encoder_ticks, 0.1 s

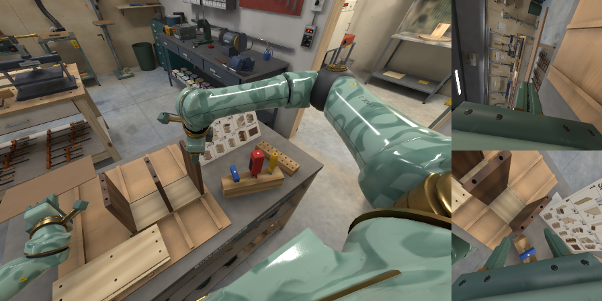R joints 89 39 -95 110 94 -95 39, 488 -157 1161, 37 -2 -93, 83 -43 34, 70. L joints 45 42 -77 86 -16 -64 35, 607 295 1058, 96 18 -20, -20 -3 -98, 2. Torso joints 514. Base. Head -30 45. Camera 93 -41 1554, 61 -35 -71, -50 -87 0
3066,2491,967,3297,3112,972,2487,70,2560,2531,1170,3029,1866,1316,2445,2,514,0,0,2048,1706,2560

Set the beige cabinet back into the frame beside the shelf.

3066,2492,967,3298,3112,972,2487,70,2559,2530,1171,3027,1860,1315,2448,0,514,0,-1,2118,1708,2560
